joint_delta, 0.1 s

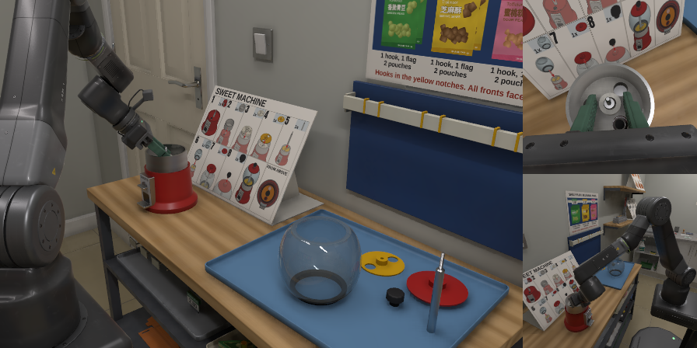R joints -47 46 75 130 -56 100, 526 361 136, 62 -27 -74, -40 -91 -1, 37. Torso joints 455. Base. Camera -74 -699 560, 61 70 -37, 75 -66 0

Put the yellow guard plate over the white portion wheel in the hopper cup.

R491477502512480487500 B500500500
